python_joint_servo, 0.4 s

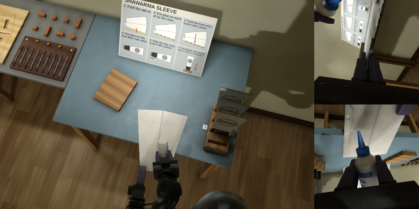R joints -2 -6 -55 104 70 -49 -27, 436 31 881, 72 5 -70, -7 100 0, 39. L joints -15 20 -50 84 47 21 112, 397 121 781, 98 -17 0, 0 0 -100, 7. Torso joints 456. Base. Camera 205 60 2091, 35 -1 -94, -3 -100 0
right.servo_j([-0.029, -0.112, -0.959, 1.819, 1.221, -0.855, -0.469])
right.gripper.move(0.039)
left.servo_j([-0.254, 0.345, -0.870, 1.464, 0.814, 0.374, 1.963])
left.gripper.move(0.007)
torso.move(0.456)
base.move(0.000, 0.000, 0.000)

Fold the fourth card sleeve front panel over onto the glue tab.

right.servo_j([0.018, -0.122, -0.920, 1.870, 1.278, -0.913, -0.653])
right.gripper.move(0.001)
left.gripper.move(0.000)
